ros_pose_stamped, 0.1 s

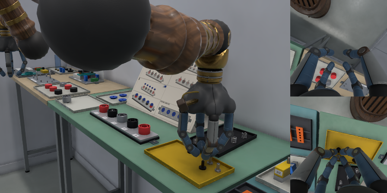R 519 -401 57, 0 1 -100, 56 83 0, 17, tips 0 -18 178, 19 0 179, 0 18 179, -19 0 179. L 285 658 124, 0 0 -100, -96 26 0, 47, tips 0 33 179, 33 0 179, 0 -34 179, -34 0 179. Base. Camera 11 -828 371, 58 77 -26, 80 -60 1
right_pose: {position: {x: 0.5185, y: -0.4012, z: 0.0569}, orientation: {x: -0.291, y: -0.957, z: -0.003, w: 0.003}}
right_gripper: {position: 0.0173}
right_thumb: {thumb_x: 0.0000, thumb_y: -0.0184, thumb_z: 0.1785}
right_index: {index_x: 0.0187, index_y: 0.0005, index_z: 0.1788}
right_middle: {middle_x: -0.0002, middle_y: 0.0185, middle_z: 0.1786}
right_ring: {ring_x: -0.0192, ring_y: -0.0004, ring_z: 0.1785}
left_pose: {position: {x: 0.2855, y: 0.6580, z: 0.1245}, orientation: {x: 0.606, y: -0.795, z: 0.001, w: 0.002}}
left_gripper: {position: 0.0473}
left_thumb: {thumb_x: 0.0000, thumb_y: 0.0333, thumb_z: 0.1785}
left_index: {index_x: 0.0332, index_y: -0.0001, index_z: 0.1787}
left_middle: {middle_x: 0.0002, middle_y: -0.0336, middle_z: 0.1789}
left_ring: {ring_x: -0.0336, ring_y: 0.0005, ring_z: 0.1789}
base: {forward: 0.0000, left: 0.0000, turn_left: 0.000}

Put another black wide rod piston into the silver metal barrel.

right_pose: {position: {x: 0.5193, y: -0.4038, z: 0.0520}, orientation: {x: -0.287, y: -0.958, z: -0.002, w: -0.001}}
right_gripper: {position: 0.0172}
right_thumb: {thumb_x: 0.0000, thumb_y: -0.0182, thumb_z: 0.1784}
right_index: {index_x: 0.0186, index_y: 0.0005, index_z: 0.1788}
right_middle: {middle_x: -0.0002, middle_y: 0.0184, middle_z: 0.1786}
right_ring: {ring_x: -0.0191, ring_y: -0.0004, ring_z: 0.1786}
left_pose: {position: {x: 0.2854, y: 0.6583, z: 0.1243}, orientation: {x: 0.606, y: -0.795, z: 0.000, w: 0.002}}
left_gripper: {position: 0.0474}
left_thumb: {thumb_x: 0.0000, thumb_y: 0.0328, thumb_z: 0.1785}
left_index: {index_x: 0.0329, index_y: -0.0001, index_z: 0.1786}
left_middle: {middle_x: 0.0002, middle_y: -0.0331, middle_z: 0.1789}
left_ring: {ring_x: -0.0337, ring_y: 0.0004, ring_z: 0.1789}
base: {forward: 0.0000, left: -0.0001, turn_left: 0.000}
